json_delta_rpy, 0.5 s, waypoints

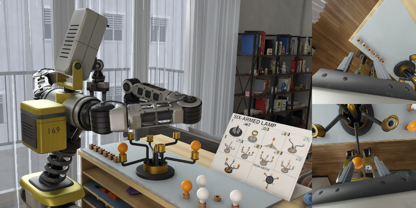R 261 -107 220, 2 1 -100, 11 -99 -1, 59. L 391 349 267, 0 0 -100, 43 -90 0, 60. Base. Camera -585 -1176 613, 66 73 -18, 74 -67 3

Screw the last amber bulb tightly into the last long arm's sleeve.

{"right": {"position": {"x": 36.7, "y": -105.1, "z": -48.2}, "rotation": {"roll": -0.6, "pitch": 0.5, "yaw": 36.1}}, "left": {"position": {"x": -0.1, "y": 0.4, "z": 0.2}, "rotation": {"roll": 0.1, "pitch": -0.1, "yaw": -0.3}}}
